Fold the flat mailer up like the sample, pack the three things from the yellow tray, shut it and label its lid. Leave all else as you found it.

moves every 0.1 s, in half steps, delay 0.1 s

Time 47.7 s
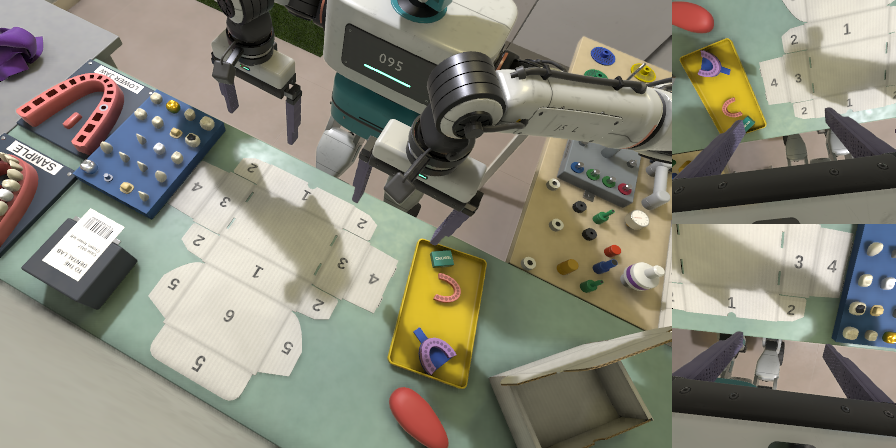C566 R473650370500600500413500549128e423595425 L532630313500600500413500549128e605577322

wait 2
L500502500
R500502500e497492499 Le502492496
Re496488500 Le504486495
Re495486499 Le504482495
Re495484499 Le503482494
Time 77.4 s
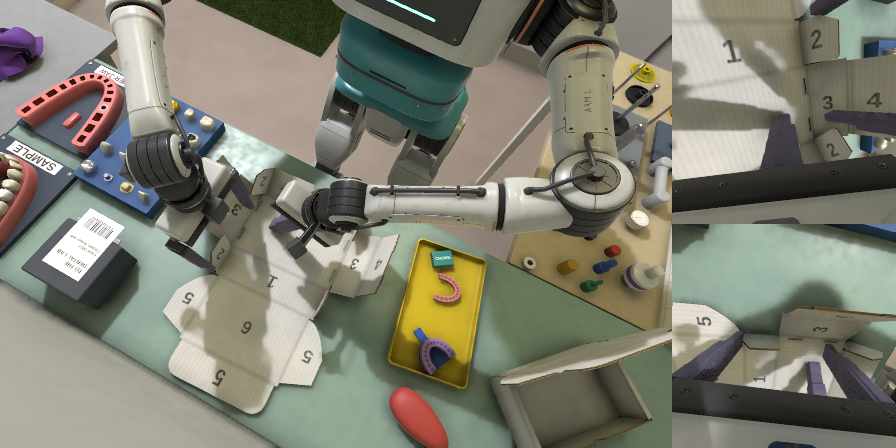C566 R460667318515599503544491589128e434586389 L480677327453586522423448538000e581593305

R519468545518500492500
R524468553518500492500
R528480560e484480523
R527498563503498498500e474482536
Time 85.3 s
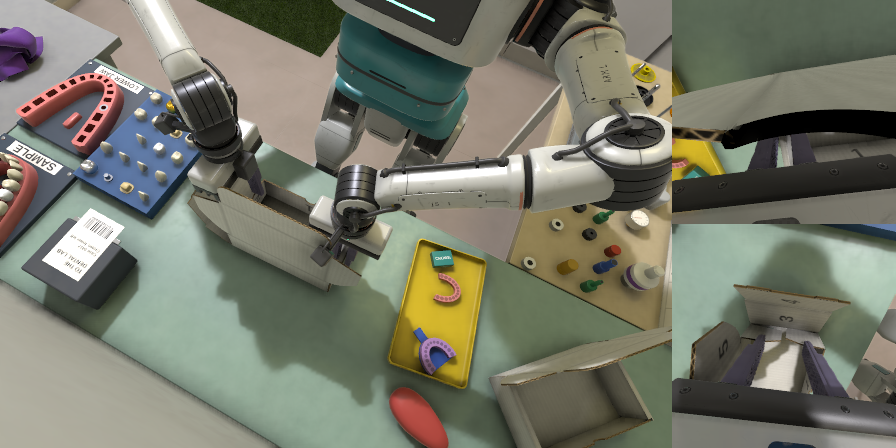C566 R468663331511599494543501590059e426580400 L515676310503600499410503543022e581577307

hold
hold
hold
L499502498500500500523
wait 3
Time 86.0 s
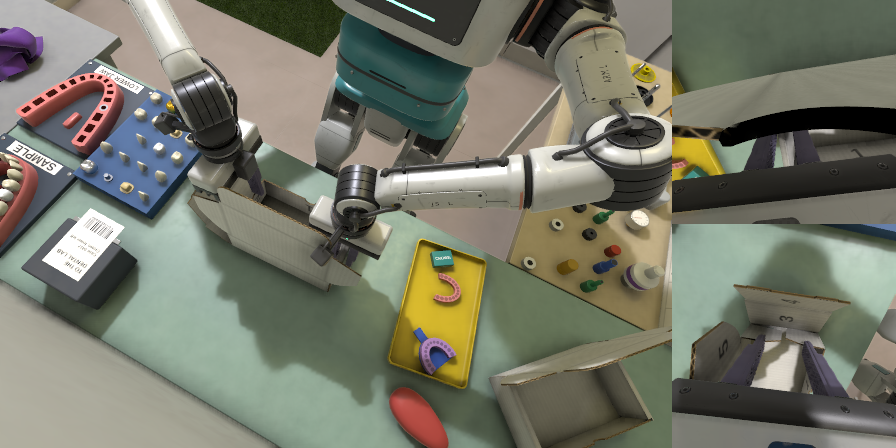C566 R468663331511599494543501590059e426580400 L515676310502600498410503543035e581577307

hold
hold
L499496498
L500484496
L501482495502500499462
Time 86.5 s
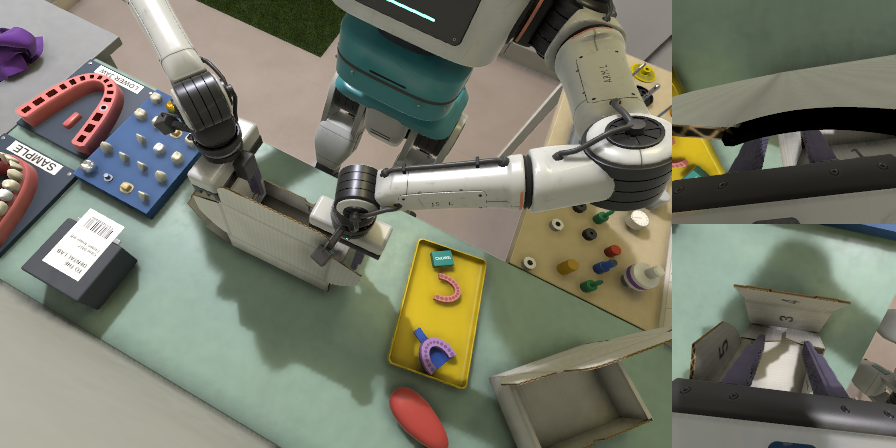C566 R468663331511599494543501590059e426580400 L515675310502600498410503543045e582576307

L500490496
L500498496
L501500497
hold
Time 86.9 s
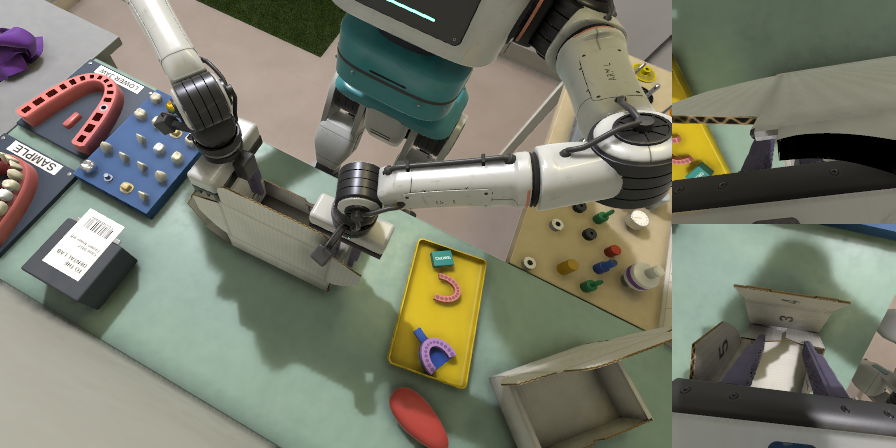C566 R468663331511599494543501590059e426581400 L515672310502600499410502543010e582576307

hold
hold
L502500499499500498497
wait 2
L502500496
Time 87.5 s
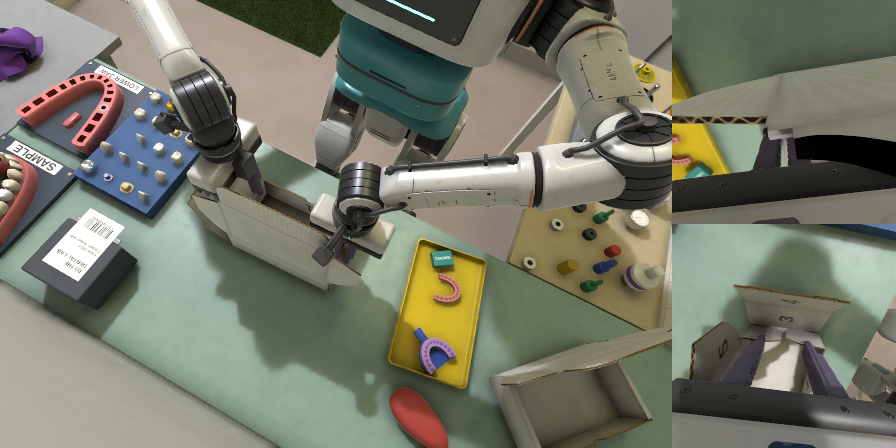C566 R468663331511599494544501590059e426581400 L515672310502600500410502543008e583576306

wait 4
L502512496
L505522497
L505520497
L505520497498500497504
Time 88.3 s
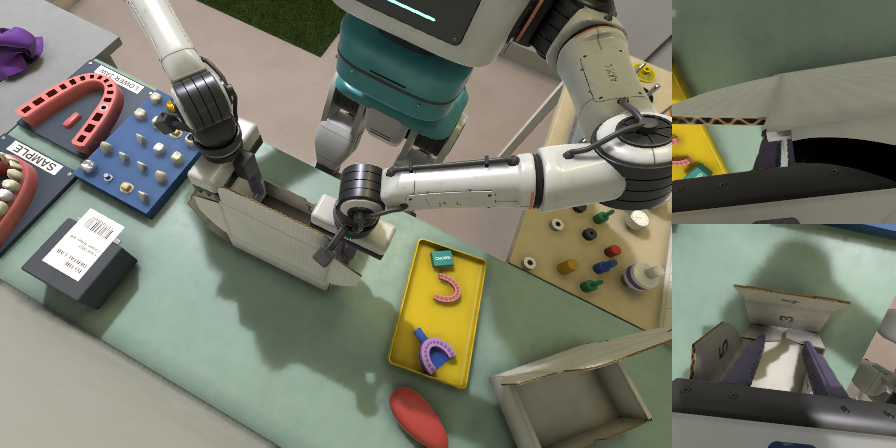C566 R468663331511599494543501590059e426580400 L515672310501600500410501543009e583576306

hold
hold
hold
hold
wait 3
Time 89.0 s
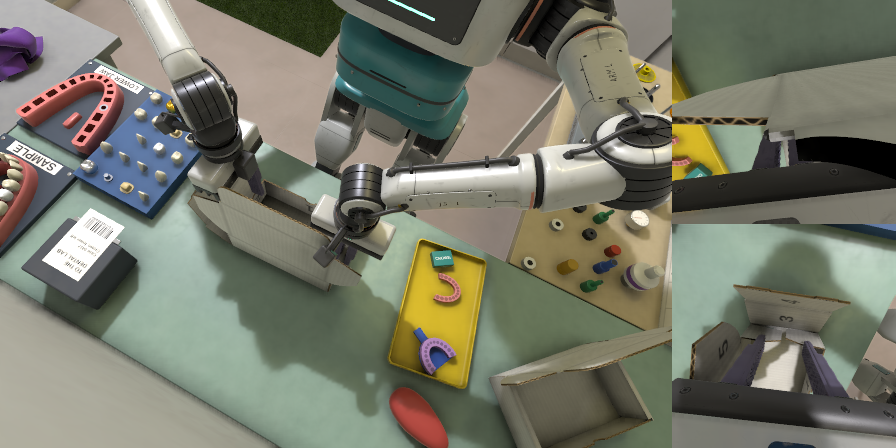C566 R468663331511599494543501590059e426581400 L515674310501600500410501543013e583577306

hold
L502504496
L502506496
L499510498
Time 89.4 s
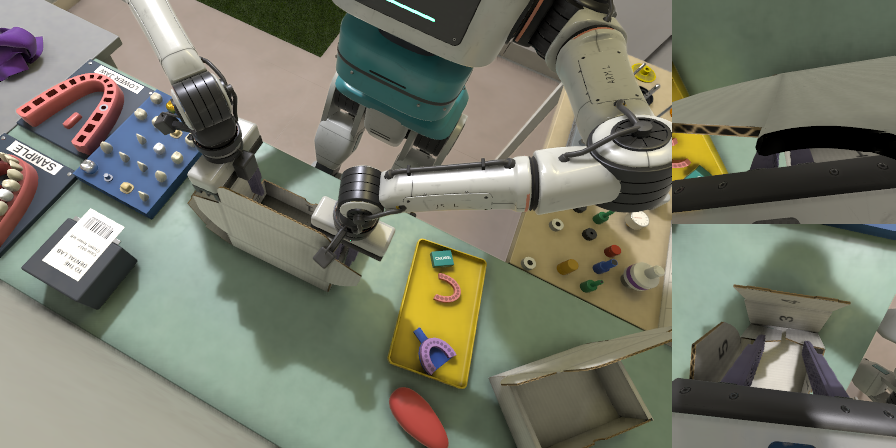C566 R468663331511599494543501590059e426581400 L515675309502600499410502543013e583577306

L496514500499500498509
hold
hold
hold
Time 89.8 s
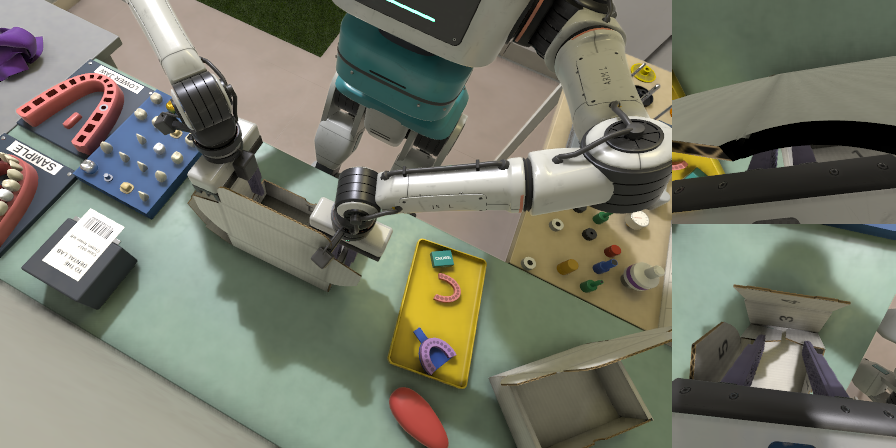C566 R468663331511599494543501590059e426581400 L515676310502600499410502543022e582578306

hold
hold
L497502499502500499523
hold
L499502498
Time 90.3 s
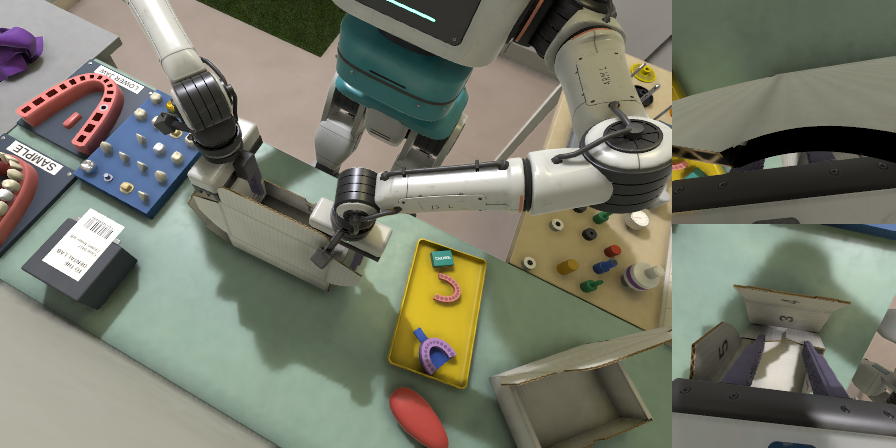C566 R468663331511599494543501590059e426581400 L515676310502600499410502543045e581578306

hold
L499492498
L499476498
L499472498499500498462
L499484498
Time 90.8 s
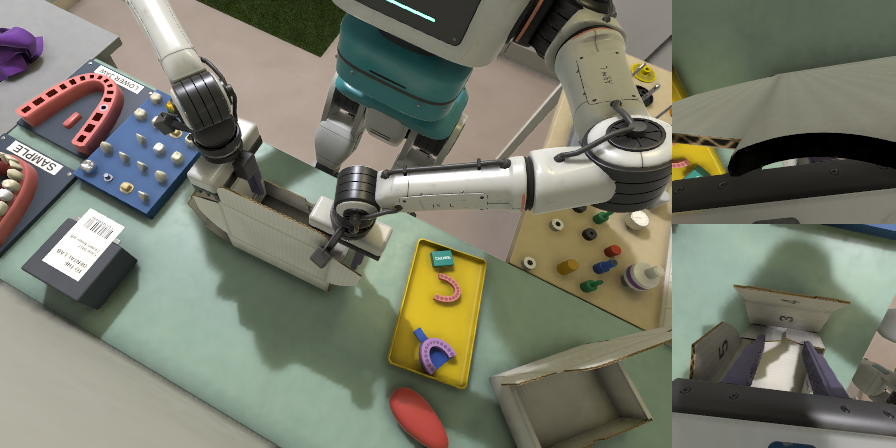C566 R468663331511599494544501590059e426581400 L515673310502600499410502543045e582576306

L499494498
L499496498
L501496497500500500500
hold
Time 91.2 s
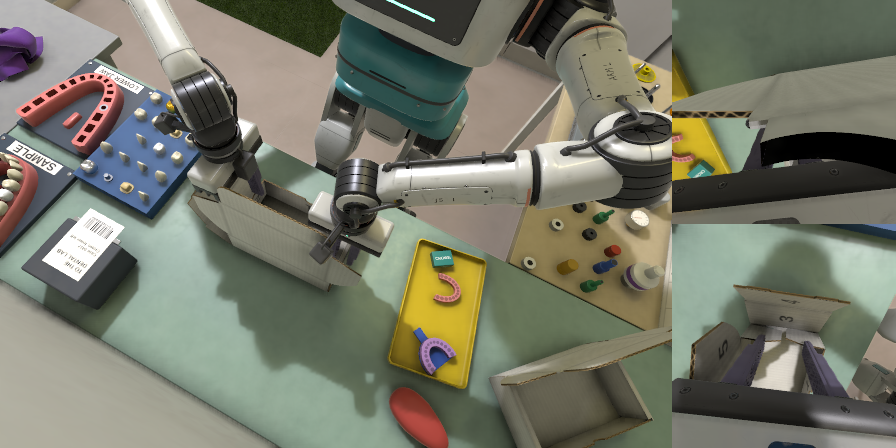C566 R468663331511599494544501590059e426581400 L515671310503600499410503543009e582575307

hold
hold
L499502498499500498497
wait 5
L498502497
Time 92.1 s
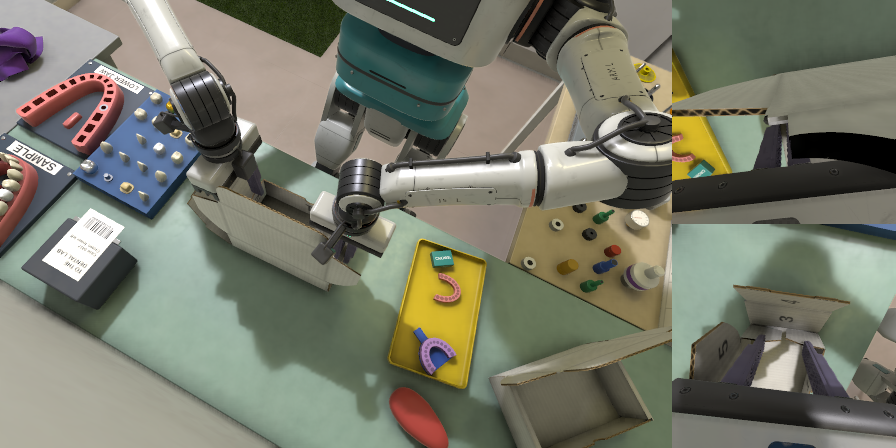C566 R468663331511599494544501590059e426581400 L515671310502600499410502543008e583575306

hold
hold
L501508497e492496502
L502514496499500498505e494498501
L502514496
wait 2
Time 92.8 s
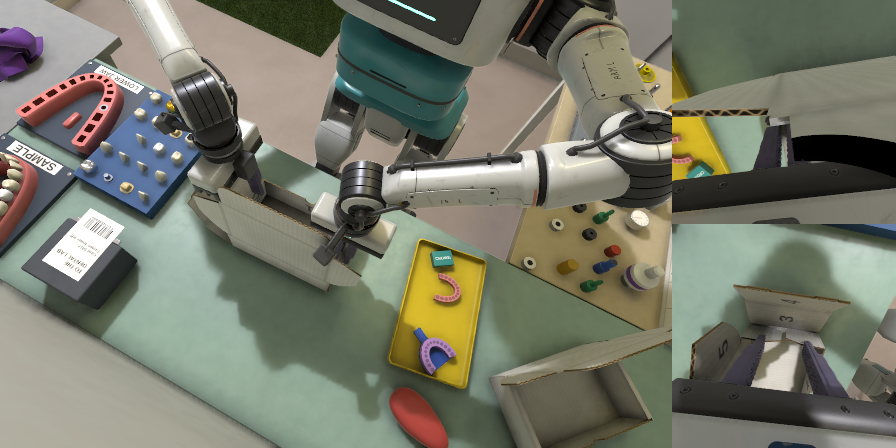C566 R468663331511599494544501590059e426580400 L515671310501600500410501543008e583575306

hold
hold
hold
L502502496
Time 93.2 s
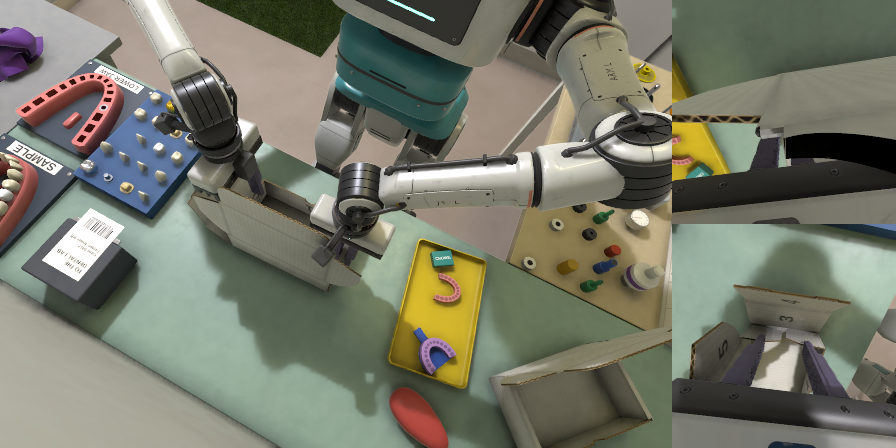C566 R468663331511599494544501590059e426580400 L515672309502600499410502543013e582576307

L504504495
L502508496
L499514498
L499516498
